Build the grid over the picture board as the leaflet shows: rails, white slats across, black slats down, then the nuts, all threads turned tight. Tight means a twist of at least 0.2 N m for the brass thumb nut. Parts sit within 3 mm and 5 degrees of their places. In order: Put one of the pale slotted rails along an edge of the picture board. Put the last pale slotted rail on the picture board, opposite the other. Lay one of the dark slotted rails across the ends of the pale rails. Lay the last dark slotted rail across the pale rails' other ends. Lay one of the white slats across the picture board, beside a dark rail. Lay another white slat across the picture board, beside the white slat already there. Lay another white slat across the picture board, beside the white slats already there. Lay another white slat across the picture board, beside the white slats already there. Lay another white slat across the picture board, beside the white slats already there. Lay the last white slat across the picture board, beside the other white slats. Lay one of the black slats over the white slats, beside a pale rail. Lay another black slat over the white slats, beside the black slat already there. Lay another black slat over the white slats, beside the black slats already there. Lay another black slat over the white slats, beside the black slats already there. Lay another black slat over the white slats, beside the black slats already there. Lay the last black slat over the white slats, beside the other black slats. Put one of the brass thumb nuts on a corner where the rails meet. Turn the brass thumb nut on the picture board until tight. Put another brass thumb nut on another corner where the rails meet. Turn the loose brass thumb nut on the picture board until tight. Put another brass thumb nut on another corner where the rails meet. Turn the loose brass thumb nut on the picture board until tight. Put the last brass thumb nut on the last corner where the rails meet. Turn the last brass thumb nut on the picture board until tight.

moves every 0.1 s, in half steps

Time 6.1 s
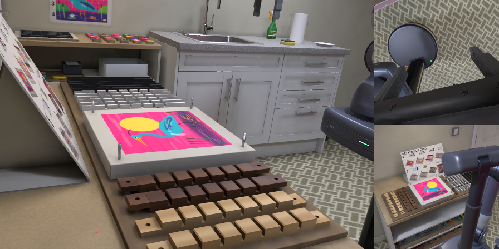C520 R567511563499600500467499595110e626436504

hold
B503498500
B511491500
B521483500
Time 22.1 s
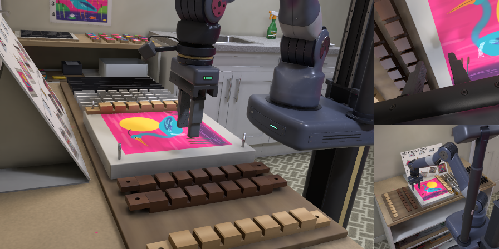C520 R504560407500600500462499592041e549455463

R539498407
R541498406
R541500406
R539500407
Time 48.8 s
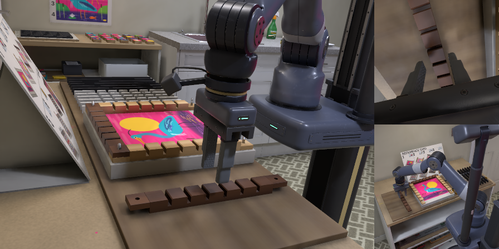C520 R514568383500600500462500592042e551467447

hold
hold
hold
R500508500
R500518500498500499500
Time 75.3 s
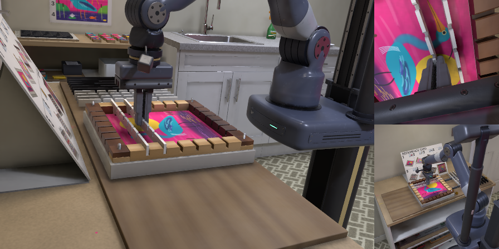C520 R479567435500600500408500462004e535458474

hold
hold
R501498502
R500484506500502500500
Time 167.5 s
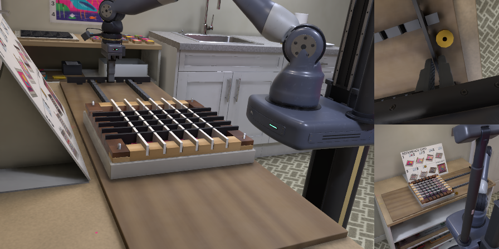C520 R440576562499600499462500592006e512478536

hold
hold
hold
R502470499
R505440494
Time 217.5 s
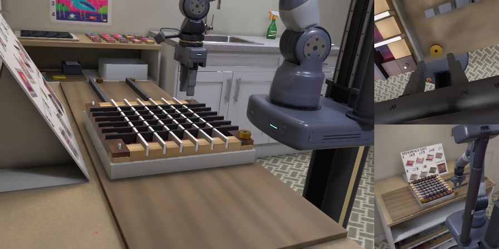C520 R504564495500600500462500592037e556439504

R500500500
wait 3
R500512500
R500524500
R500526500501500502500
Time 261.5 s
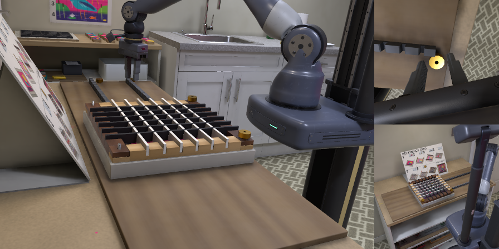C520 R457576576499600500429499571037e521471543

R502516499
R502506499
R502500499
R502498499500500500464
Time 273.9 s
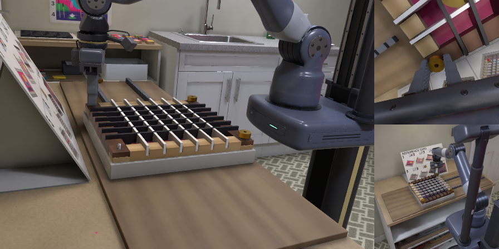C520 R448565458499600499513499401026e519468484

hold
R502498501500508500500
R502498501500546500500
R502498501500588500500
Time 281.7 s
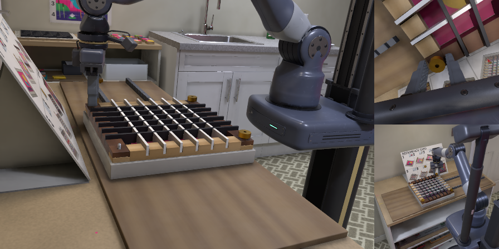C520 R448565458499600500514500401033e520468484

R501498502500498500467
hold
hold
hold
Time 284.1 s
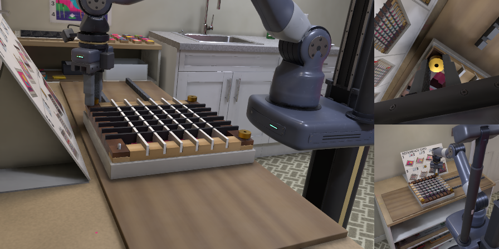C520 R448565458499600499538501592023e519468484

R501498504500610500500
R501498504500610500500
R501498504500610500500
R501498504500610500500
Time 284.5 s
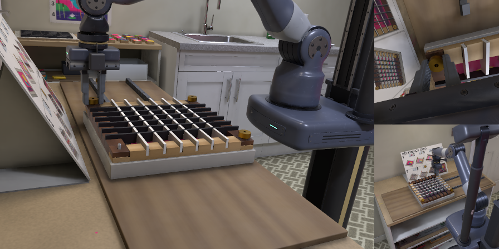C520 R448565458499600499594501533023e519468484

R501498504500610500500
R501498504500608500500
R501498504500610500500
R503498503500608500500
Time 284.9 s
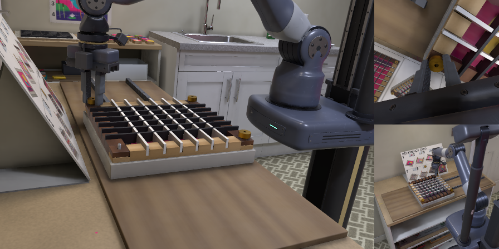C520 R448565458499600499588500452023e519468484

R503498503500602500500
R503498503500562500500
R503498503500522500500
hold
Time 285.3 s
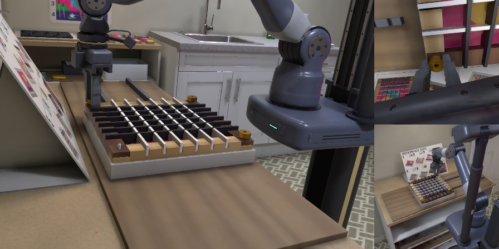C520 R448565458499600499555500417023e519468484

hold
R503498503500500500510
hold
hold
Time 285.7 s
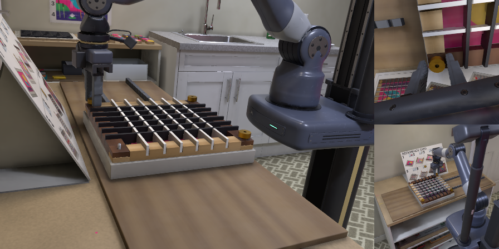C520 R448565458499600499555500416033e520467484

hold
R501498502500492500500
R501498502500454500500
R502498501500412500500
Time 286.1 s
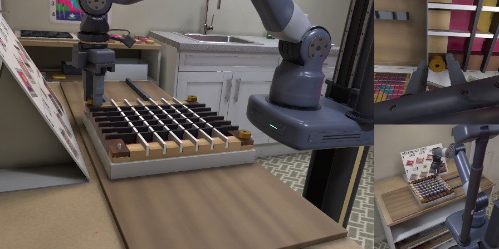C520 R448565458499600499574500432033e519467484

R502500501500394500500
R501498502500392500500
R501498502500392500500
R502498501500392500500
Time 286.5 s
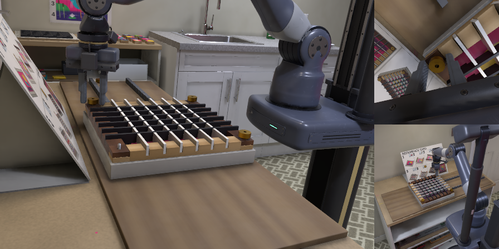C520 R448565458499600500600501508033e519468484

R502498501500390500500
R502498499500390500500
R501498502500390500500
R501498502500392500500
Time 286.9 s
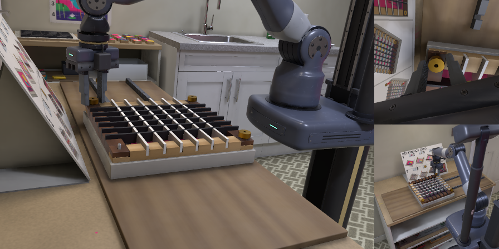C520 R448565458499600500560501580033e520467484

R502498501500392500500
R502498501500392500500
R502498501500390500500
R501500502500390500500
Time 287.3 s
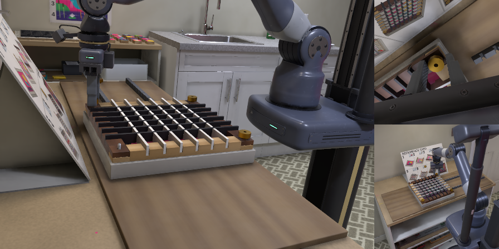C520 R448565458499600499482500598033e520467484

R501500502500392500500
R501498502500392500500
R502498501502392499500
R502498501502392499500
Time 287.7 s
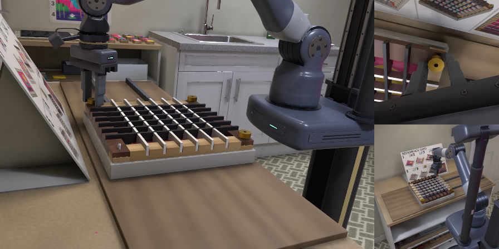C520 R448565458499600500421499561033e519468484

R502498501500392500500
R502498501500390500500
R502498501500390500500
R501498502500392500500
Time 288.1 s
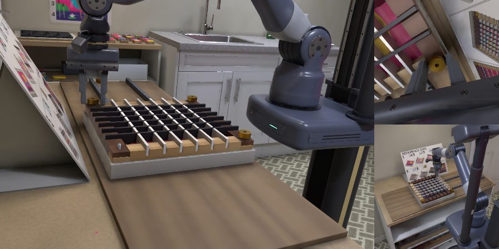C520 R448565458499600500404499473033e520467484

R501498502500392500500
R502498501500392500500
R502498501500390500500
R502498501500392500500
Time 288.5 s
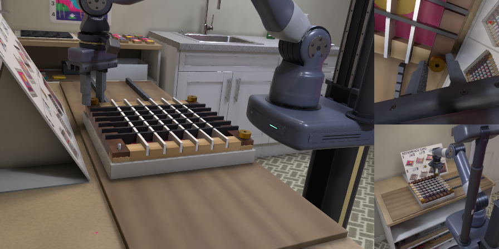C520 R448565458499600500455499411033e520467484

R501498502500390500500
R501498502500398500500
R502498501500436500500
hold
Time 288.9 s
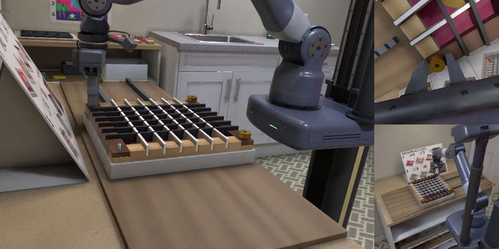C520 R448565458499600500513500401033e519467484

hold
hold
R501498502500500500467
hold
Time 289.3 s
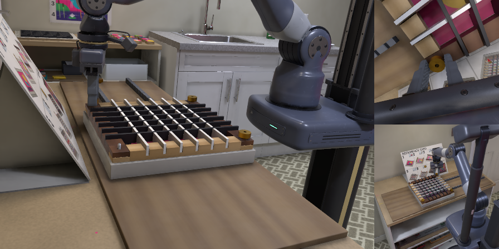C520 R448565458499600500513500401026e519468484

hold
hold
R501500502500526500500
R501500502500570500500
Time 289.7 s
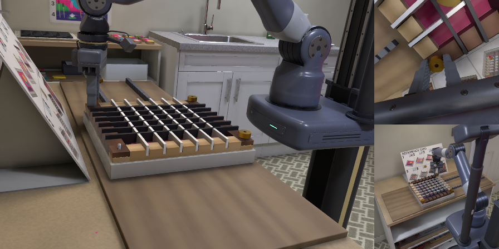C520 R448565458499600500497500400025e519468484

R501500504500598500500
R501500504500606500500
R501500504500608500500
R501498504500610500500
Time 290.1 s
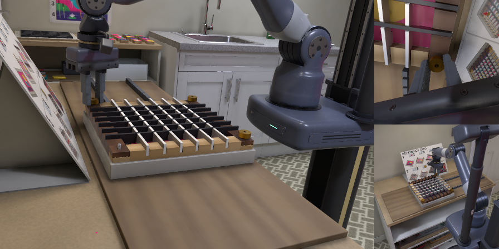C520 R448565458500600500426499433025e519468484

R501498504501610502500
R501500504501612502500
R501498504500608500500
R501498504500608500500
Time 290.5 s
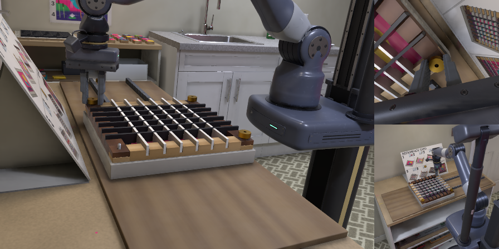C520 R448565458500600500400500510025e519468484

R501498504500610500500
R503498503500610500500
R503498503501608502500
R503498503501612502500
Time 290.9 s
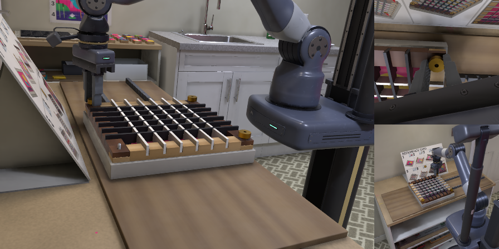C520 R448565458499600500441500581025e519468484

R503498503500608500500
R503498503500608500500
R503498503500610500500
R503498503500610500500
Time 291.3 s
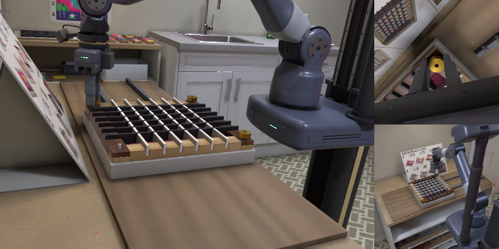C520 R448565458499600500520501598025e519468484

R503498503500608500500
R503498503500608500500
R503498503500608500500
R503498503500610500500
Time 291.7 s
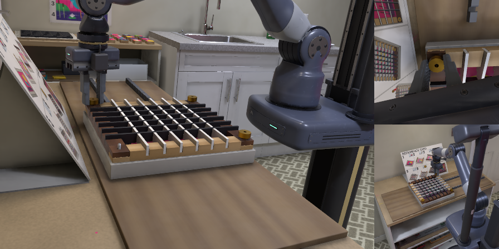C520 R448565458499600500586501551025e519468484

R503498503500608500500
R503498503500608500500
R502498501500608500500
R502498501501608502500
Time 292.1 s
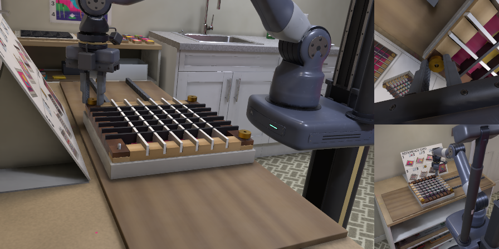C520 R448565458500600499596500471025e519468484

R502498501501610502500
R501498502500608500500
R501498504500584500500
R501498504500540500500
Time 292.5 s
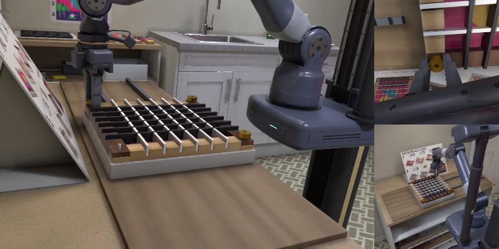C520 R448565458499600499558500419025e519468484

hold
hold
R501498502500500500510
R501498502500500500508
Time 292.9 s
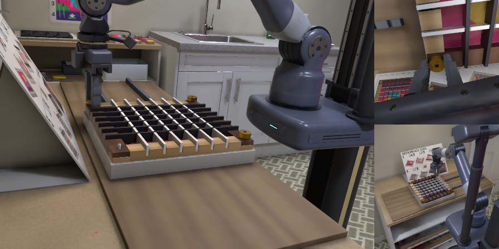C520 R448565458499600500554500416031e519468484

hold
R502500501500498500500
R502500501500490500500
R502498501500454500500
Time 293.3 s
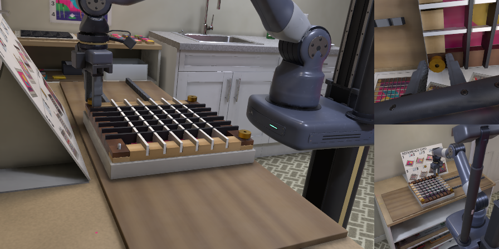C520 R448565458500600500560500420033e519468484

R502498501500416500500
R502498501500398500500
R501498502500394500500
R501498502500394500500
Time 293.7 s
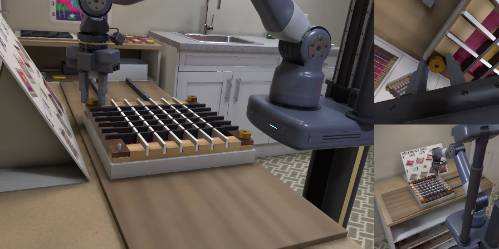C520 R448565458499600500599501484033e519468484

R501498502500392500500
R502498501500392500500
R502498501500394500500
R502498501499394498500
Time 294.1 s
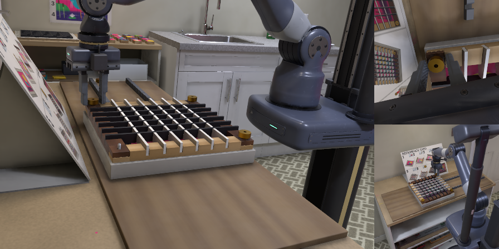C520 R448565458499600500579501561033e520467484

R501498502499394498500
R501498502500392500500
R502498501500392500500
R502498501500392500500
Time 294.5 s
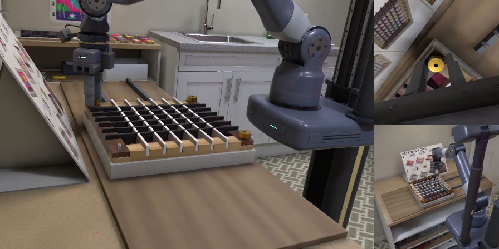C520 R448565458499600500509500600033e519468484

R501500502500396500500
R501498502500396500500
R502498501500394500500
R502498501500392500500
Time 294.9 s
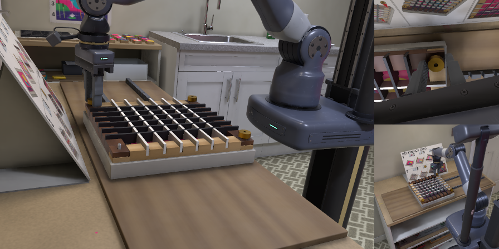C520 R448565458499600500434500575033e520467484

R502498499500394500500
R500498500500394500500
R501498502500392500500
R503498503500396500500
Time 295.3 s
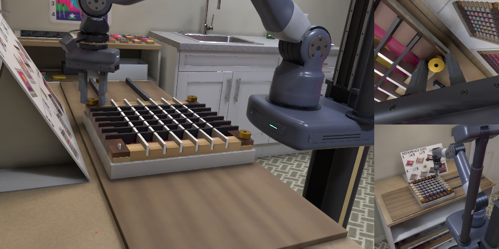C520 R448565458499600499400499504033e519468484

R502498501500402500500
R502498501500438500500
R501498502500480500500
hold
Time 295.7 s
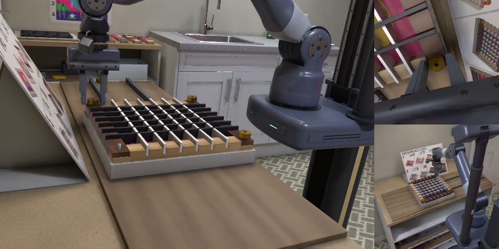C520 R448565458499600499406499467033e519468484

R502498501500500500500
hold
R502498501500500500467
hold
hold
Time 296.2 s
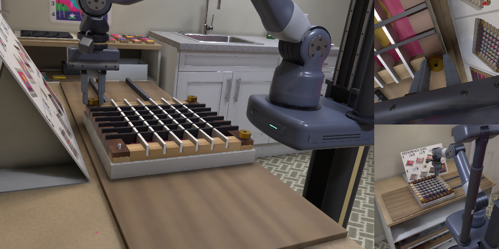C520 R448565458499600500406499467024e519468484

hold
R502500501500508500500
R502500501500546500500
R502500501500588500500
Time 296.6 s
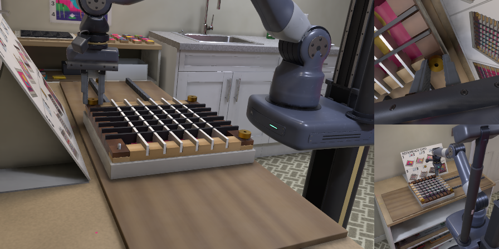C520 R448565458499600500400499491023e519468484

R502500501500606500500
R502500501500608500500
R502500501500608500500
R501500502500610500500
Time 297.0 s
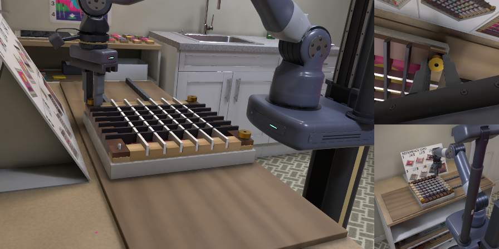C520 R448565458500600499426500568023e519468484

R501500502500610500500
R501500502500608500500
R501500502501610502500
R501500502501610502500
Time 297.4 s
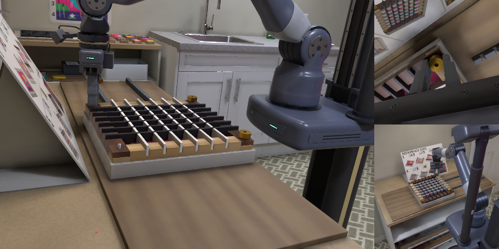C520 R448565458499600499501501600023e519468484

R501500502500610500500
R501500504500608500500
R501500504500608500500
R501500504500610500500
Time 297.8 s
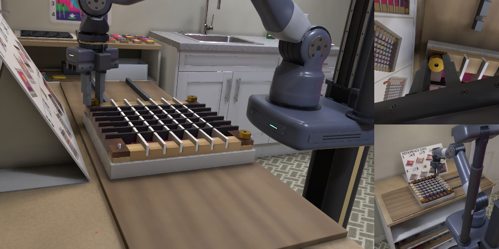C520 R448565458500600499573501568023e519468484

R501500504500614500500
R501500504500612500500
R502500501500612500500
R502498501500612500500
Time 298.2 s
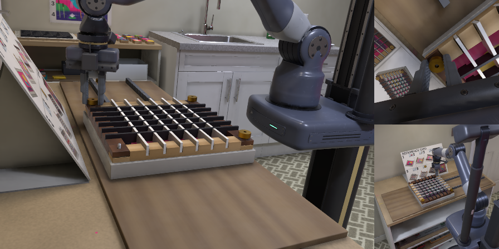C520 R448565458500600499600500491024e519468484

R502498501501612502500
R501498502501604502500
R501498502500566500500
hold
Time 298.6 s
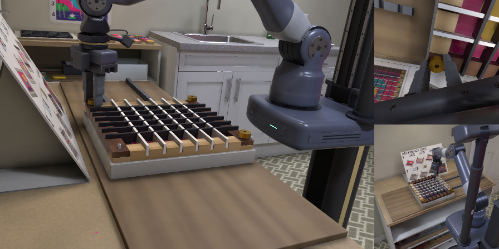C520 R448565458499600499577500436025e519468484

R501498502
hold
R501498502500500500513
hold
hold
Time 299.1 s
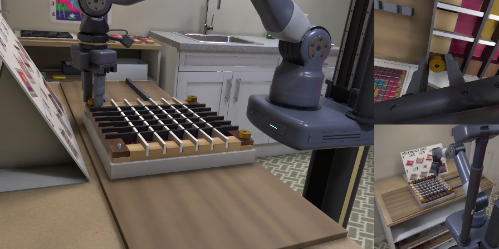C520 R448565458499600500577500436035e519468484

hold
R503494503
R500478513
R496462530500492500500
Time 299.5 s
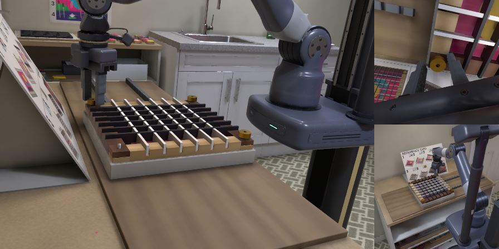C520 R448563459500600500577500436038e520467485

R492468563500468500500
R487486596500444500500
R482496610500432500500
R482498610500430500500
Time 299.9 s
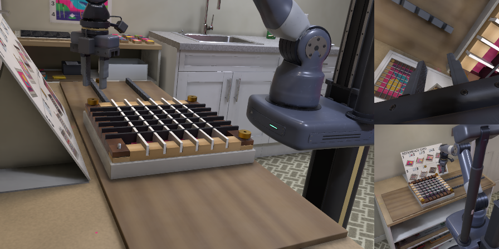C520 R445559477499600500595501468038e520464494

R484498607500430500500
R483498611500428500500
R484498609500428500500
R484498607500430500500
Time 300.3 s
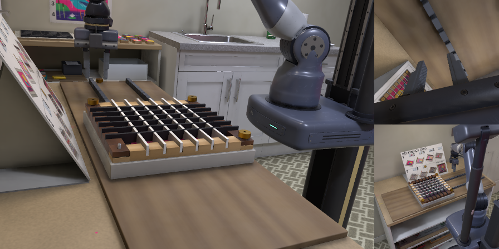C520 R441559502499600499598501522038e518464505

R483500605502432499500
R484500607502430499500
R484498607500430500500
R482498610500428500500
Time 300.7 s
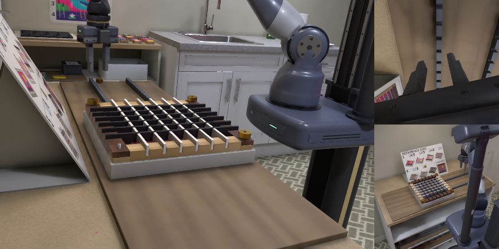C520 R437559526500600500573500568038e515468517

R483498605500430500500
R483500605500432500500
R484506607500432500500
R485512598500436500500
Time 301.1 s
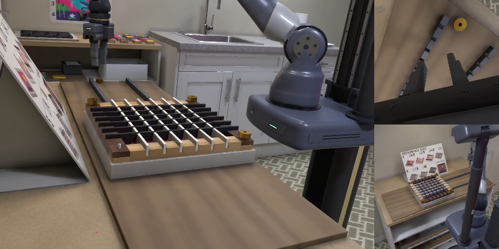C520 R433560549500600499529501596038e511476529

R488520581500448500500
R491528561502464499500
R496530535502482499500
R498524515
